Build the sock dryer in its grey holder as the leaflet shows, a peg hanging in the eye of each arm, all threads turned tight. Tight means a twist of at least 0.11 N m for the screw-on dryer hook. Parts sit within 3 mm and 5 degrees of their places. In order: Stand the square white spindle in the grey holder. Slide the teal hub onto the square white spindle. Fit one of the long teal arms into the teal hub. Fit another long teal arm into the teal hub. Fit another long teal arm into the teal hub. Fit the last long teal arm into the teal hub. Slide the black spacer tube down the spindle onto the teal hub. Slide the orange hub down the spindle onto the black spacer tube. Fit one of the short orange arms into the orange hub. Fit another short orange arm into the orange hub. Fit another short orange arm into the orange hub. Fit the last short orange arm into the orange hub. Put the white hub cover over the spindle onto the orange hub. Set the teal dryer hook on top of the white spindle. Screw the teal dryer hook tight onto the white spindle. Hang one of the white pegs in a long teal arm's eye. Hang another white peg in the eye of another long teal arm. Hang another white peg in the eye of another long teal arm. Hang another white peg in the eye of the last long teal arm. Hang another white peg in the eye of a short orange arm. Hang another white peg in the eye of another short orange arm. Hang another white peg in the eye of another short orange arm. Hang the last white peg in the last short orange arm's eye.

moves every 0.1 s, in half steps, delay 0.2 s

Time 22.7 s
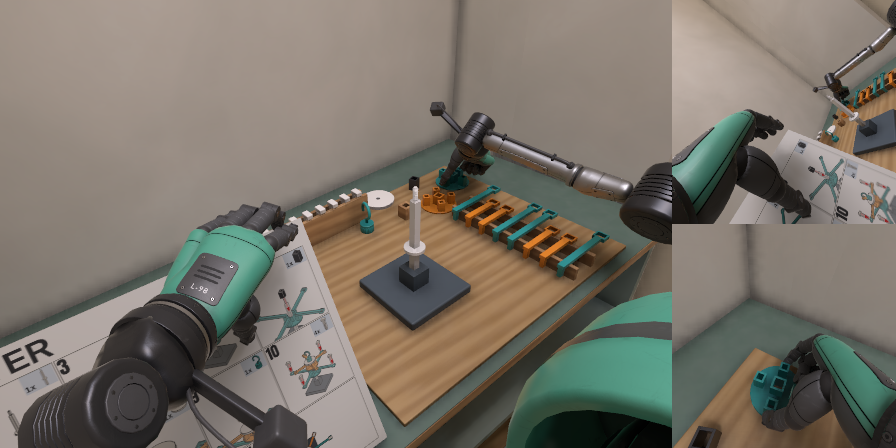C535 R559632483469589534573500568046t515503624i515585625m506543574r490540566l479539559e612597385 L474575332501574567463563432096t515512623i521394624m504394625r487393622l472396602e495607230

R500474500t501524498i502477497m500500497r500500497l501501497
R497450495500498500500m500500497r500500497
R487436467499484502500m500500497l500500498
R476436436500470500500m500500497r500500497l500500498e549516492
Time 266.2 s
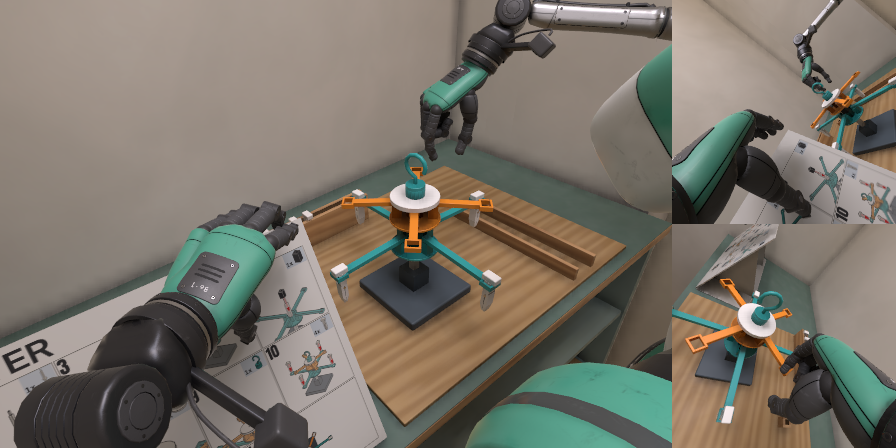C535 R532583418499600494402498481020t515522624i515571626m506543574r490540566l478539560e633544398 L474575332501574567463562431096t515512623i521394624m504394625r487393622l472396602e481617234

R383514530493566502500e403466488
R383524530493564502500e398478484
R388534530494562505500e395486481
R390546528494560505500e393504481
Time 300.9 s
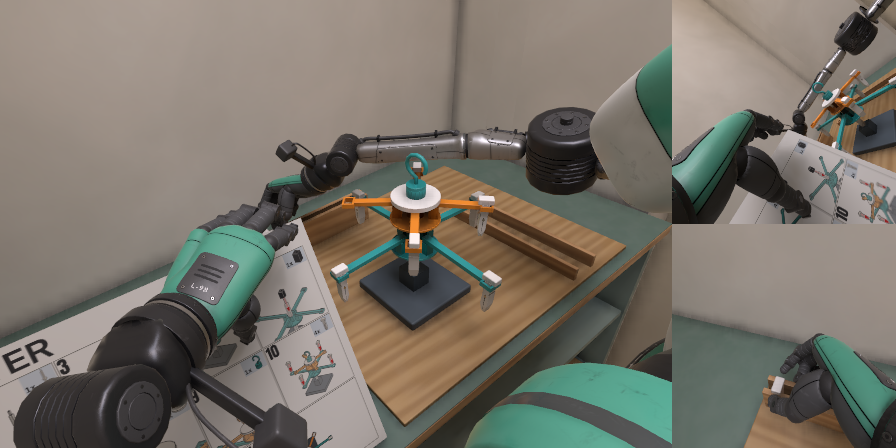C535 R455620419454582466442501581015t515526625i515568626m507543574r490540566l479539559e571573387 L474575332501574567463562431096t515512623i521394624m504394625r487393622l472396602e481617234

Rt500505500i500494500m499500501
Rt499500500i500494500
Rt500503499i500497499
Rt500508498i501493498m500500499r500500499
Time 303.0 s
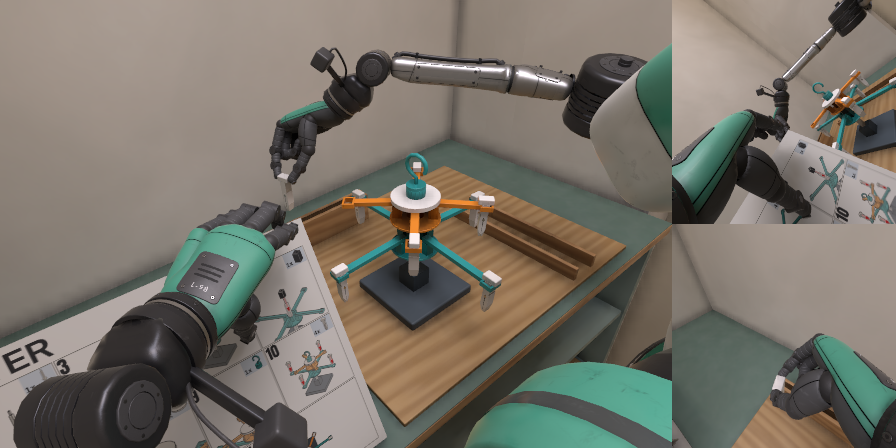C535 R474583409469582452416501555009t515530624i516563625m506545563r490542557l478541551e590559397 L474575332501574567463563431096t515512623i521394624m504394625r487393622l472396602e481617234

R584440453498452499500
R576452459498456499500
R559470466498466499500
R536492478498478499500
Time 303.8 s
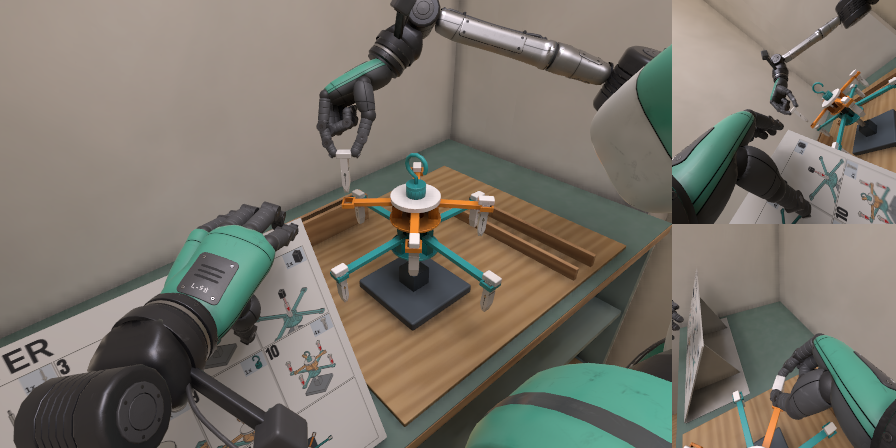C535 R496571397491581443401500516009t515530624i516563625m506546563r490542556l478542551e601559401 L474575332501574567463562431096t515512623i521394624m504394625r487393622l472396602e481617234

hold
hold
R501512498501502498500e508498501
R501522498e508502502
R501526498498502499500e510508503
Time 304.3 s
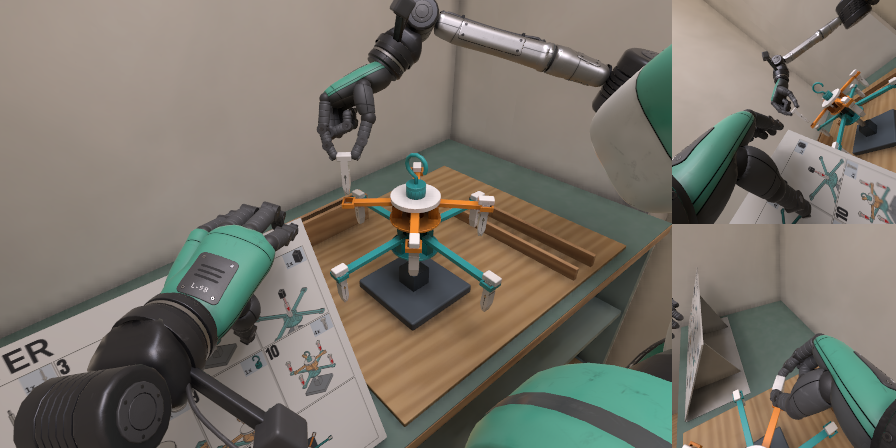C535 R496572397491581443401501517009t515530624i516563625m506546563r490542556l478542551e601559401 L474575332501574567463562431096t515512623i521394624m504394625r487393622l472396602e481617234

R500528500
R500536500
R503546499t502512497r500501500
R503550499
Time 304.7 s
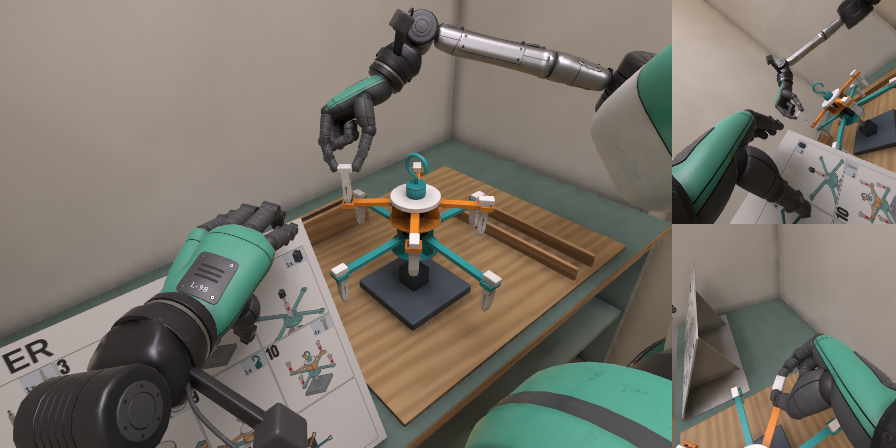C535 R496578397491581442402501518009t515530624i516563625m506546563r490542556l478542551e603562402 L474575332501574567463562431096t515512623i521394624m504394625r487393622l472396602e481617234

R500548500
R500536500
R500522500
R501508498
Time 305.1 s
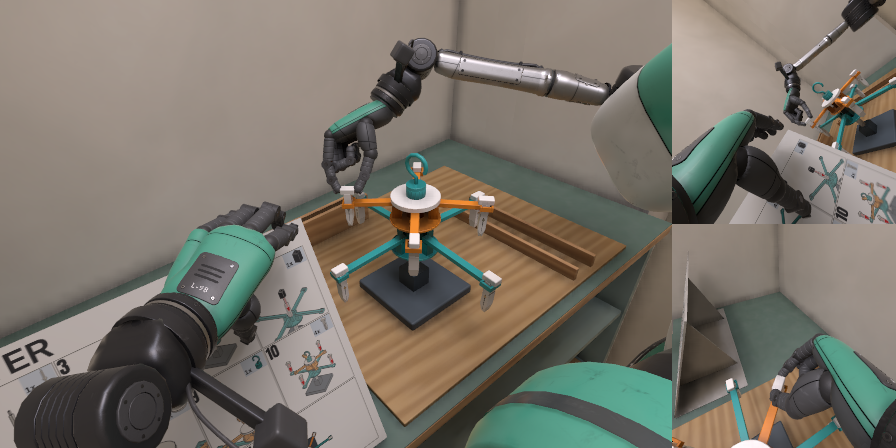C535 R496587397491581442402501518009t516530624i516563625m506546563r490543556l478542551e604567403 L474575332501574567463562431096t515512623i521394624m504394625r487393622l472396602e481617234

R500504500
hold
hold
hold
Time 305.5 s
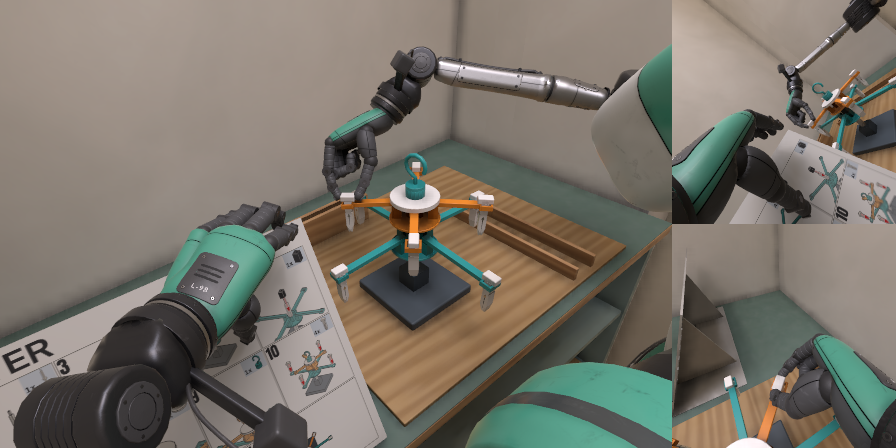C535 R496589397491581442402501518009t516530624i516563625m506546563r490543556l478542551e604567403 L474575332501574567463562431096t515512623i521394624m504394625r487393622l472396602e481617234

hold
Rt501510497i501490497
Rt500504499i500496499
Rt500499500i500501500
Rt500499500
Rt500498500i500502500
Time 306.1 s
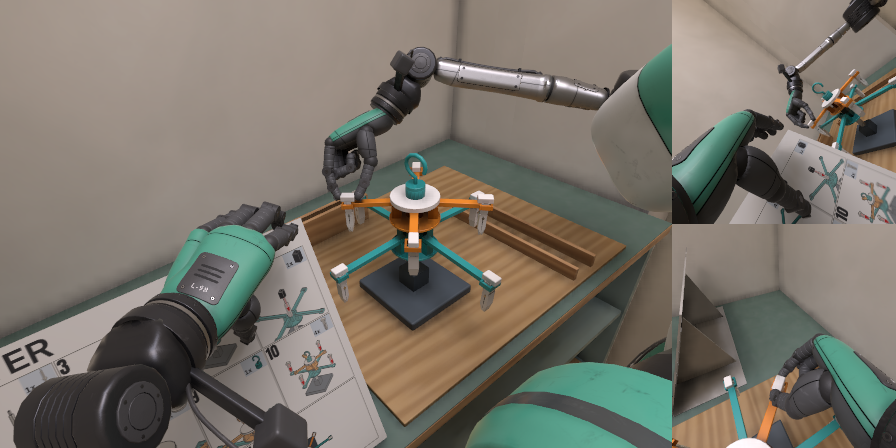C535 R496589397491581442402501518010t516530624i515563625m506546563r490543556l478542551e604567403 L474575332501574567463562431096t515512623i521394624m504394625r487393622l472396602e481617234

Rt500498500i500502500
Rt500495500i500504500m500500501
Rt499494500i500505500m500501503r500500503l500500503
Rm500498507r500498506l501498505
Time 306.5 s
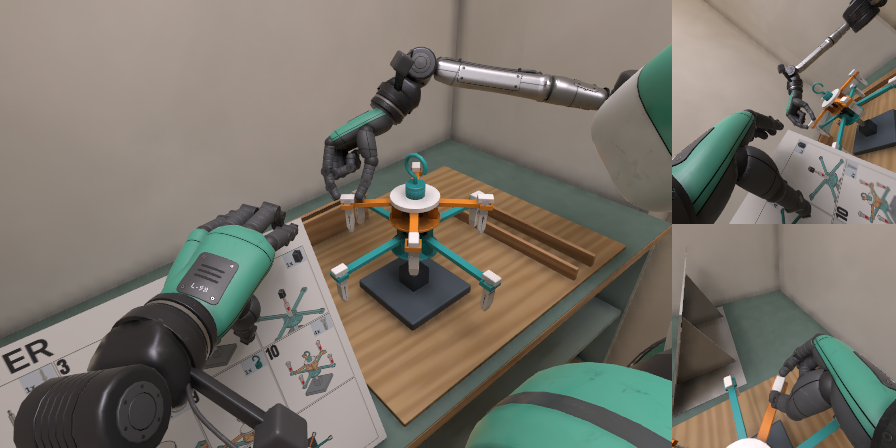C535 R496589397491581442402501518014t516527624i515567625m506546563r490543556l478542551e604567403 L474575332501574567463562431096t515512623i521394624m504394625r487393622l472396602e481617234

Rt499498500m500498507r500499504l501498506
Rm500500506r500498506l500499503
R501488503m500501503r500498503l500500502
R502474507m500500502r500498503l500500502
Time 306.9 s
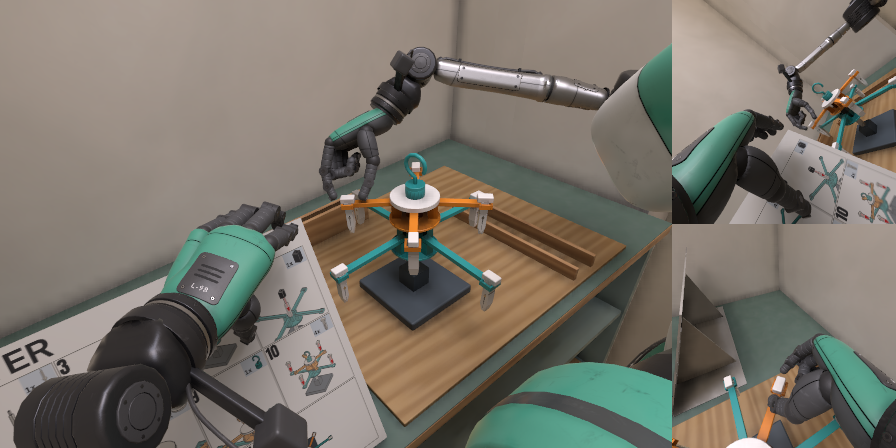C535 R496589397491581442402501518020t515523624i515571625m506544570r490542562l479540557e604567403 L474575332501574567463562431096t515512623i521394624m504394625r487393622l472396602e481617234

R501468509m500500502r500500502e494480498
R502470507
R503482505m500500502l500499501
R501490503
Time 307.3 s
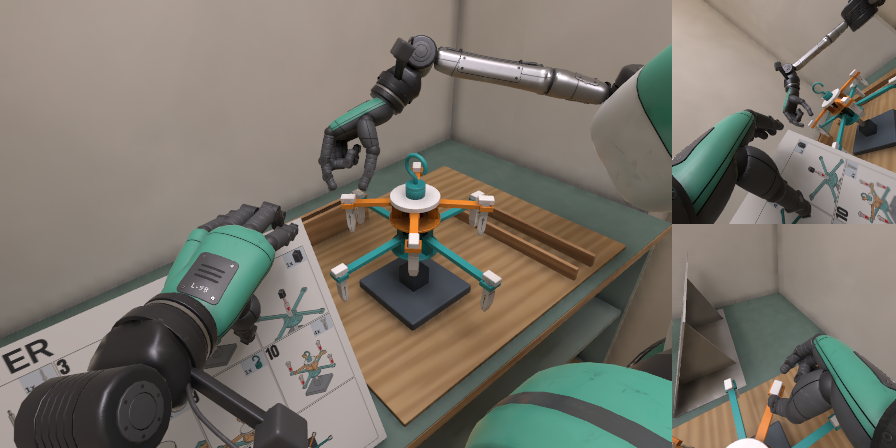C535 R496584398491581442402501518020t515523624i515571625m506544573r490540565l478540559e604564403 L474575332501574567463562431096t515512623i521394624m504394625r487393622l472396602e481617234

Rm500499501
hold
hold
R500478500t500496500i500504500
R504454501503500499500t500490500i500510500
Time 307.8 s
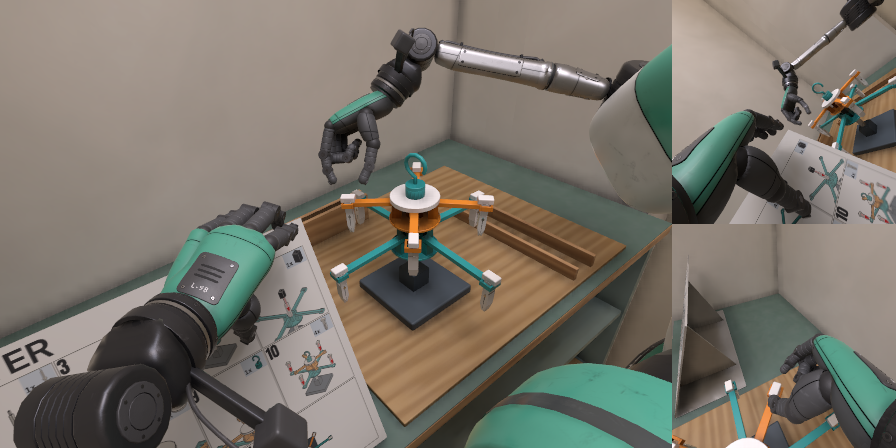C535 R496582399491581442402501518020t515523624i515571625m506543574r490540566l478539559e604564403 L474575332501574567463562431096t515512623i521394624m504394625r487393622l472396602e481617234

R525436508513504500500t500485500i500515500
R550436516523508501500t500487500
R578436525533514502500e585456502
R593438530539516502500t500497500e597454497
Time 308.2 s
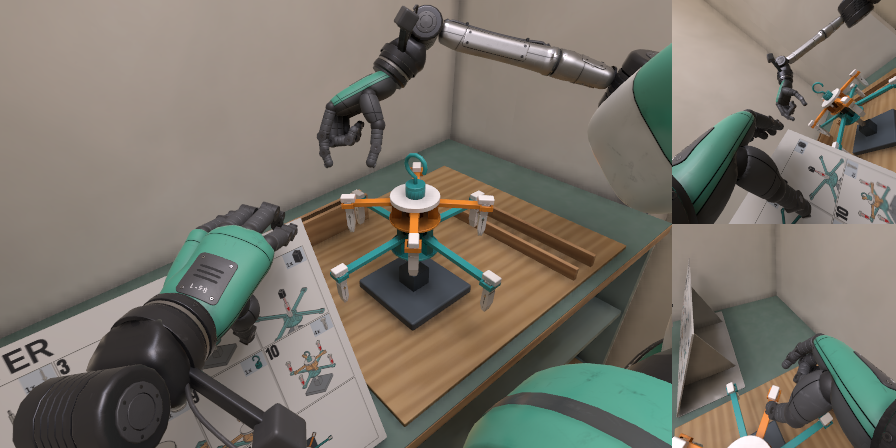C535 R501572400489585449402500520039t515510625i515585626m506543574r490540566l478539559e607559403 L474575332501574567463563431096t515512623i521394624m504394625r487393622l472396602e481617234

R601440532542518501500e602460490
R602446534542518499500e595470486
R602452535543518497500e592478481
R600454534543518497500
